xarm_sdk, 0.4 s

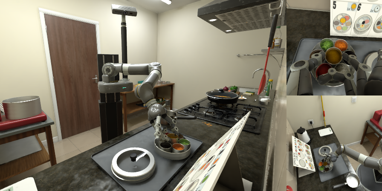R 766 181 76, 65 28 -71, 41 -91 2, 49, tips 0 -39 176, 30 126 155, 0 33 178, -30 -25 119. Camera 1299 -174 419, -91 35 -22, 36 93 0
arm.set_servo_cartesian([766.5, 181.4, 75.8, 178.0, -45.1, 25.9])
arm.set_gripper_position(276)
arm.move_thumb(0.0, -39.3, 175.9)
arm.move_index(30.3, 125.9, 155.3)
arm.move_middle(0.0, 33.5, 178.2)
arm.move_ring(-30.3, -25.2, 119.0)

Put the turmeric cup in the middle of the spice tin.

arm.set_servo_cartesian([765.7, 180.6, 70.9, 177.9, -45.1, 25.9])
arm.set_gripper_position(193)
arm.move_thumb(0.0, -31.8, 174.3)
arm.move_middle(0.0, 21.9, 175.4)
arm.move_ring(-30.3, -24.8, 118.6)
